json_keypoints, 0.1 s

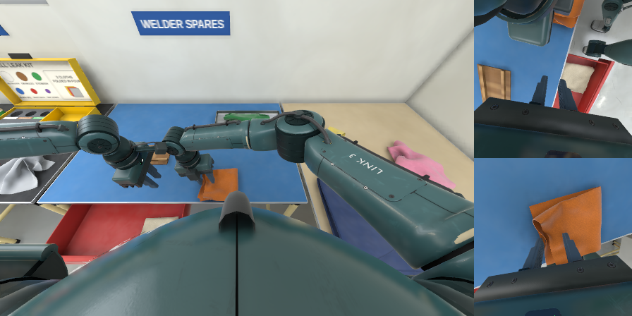R 400 112 834, 0 -23 -97, 0 -97 23, 37. L 353 252 915, 9 -9 -99, -100 0 -9, 22. Base. Head 0 52. Camera 105 0 1336, 62 0 -78, 0 -100 0
{"right": {"points": [399.8, 139.6, 950.4, 399.9, 140.2, 827.0, 399.9, 84.4, 840.1]}, "left": {"points": [342.0, 262.3, 1034.0, 332.1, 251.6, 913.0, 374.1, 251.6, 917.0]}, "base": [0.0, 0.0, 0.000], "head": [0.000, 0.899]}

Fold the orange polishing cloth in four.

{"right": {"points": [400.0, 132.7, 953.1, 400.2, 157.3, 829.8, 399.6, 82.4, 837.8]}, "left": {"points": [341.8, 262.4, 1034.2, 331.9, 251.7, 913.3, 373.9, 251.7, 917.2]}}
